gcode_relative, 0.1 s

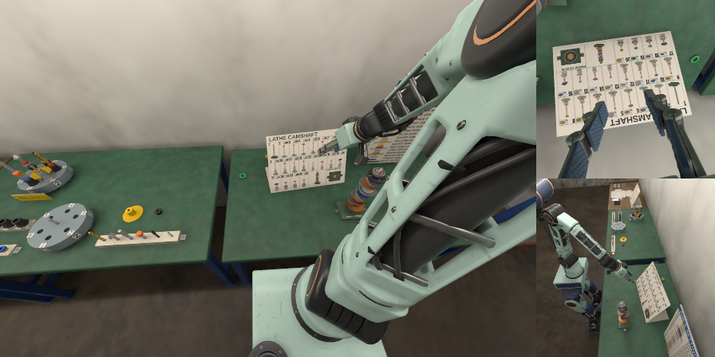R 485 -129 350, 52 14 -85, -27 96 0, 58. Base. Camera -4 131 805, 62 -4 -78, -6 -100 0

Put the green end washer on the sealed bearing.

G91 G1 X8.4 Y21.6 Z-6.4 A-0.2 B0.7 C-0.1 S57.8
